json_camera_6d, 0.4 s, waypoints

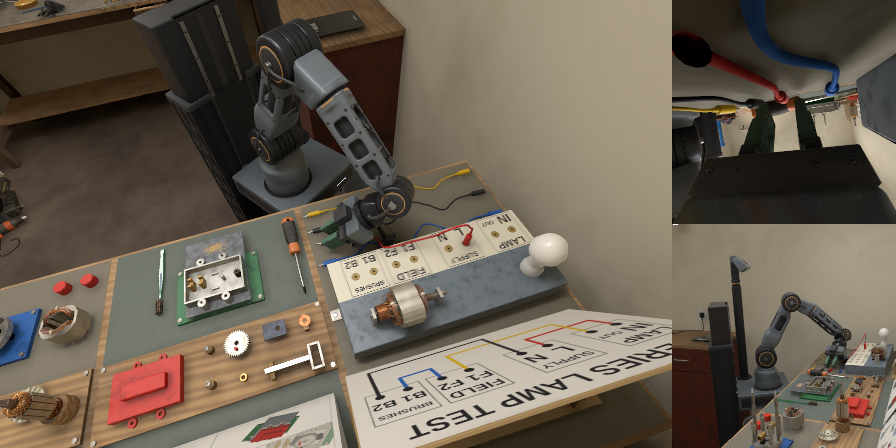R -14 29 729, -72 45 53, 7 81 -58, 28. Base. Camera 643, -8 -57 -82
{"arm": {"position": [-0.014, 0.029, 0.729], "rotation": [0.688, 0.383, 0.616, 0.073, 0.808, -0.584], "gripper": 0.028}, "base": [0.000, 0.000, 0.000]}

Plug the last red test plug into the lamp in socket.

{"arm": {"position": [-0.014, 0.038, 0.740], "rotation": [0.690, 0.384, 0.613, 0.072, 0.807, -0.587], "gripper": 0.028}, "base": [0.000, 0.000, 0.000]}
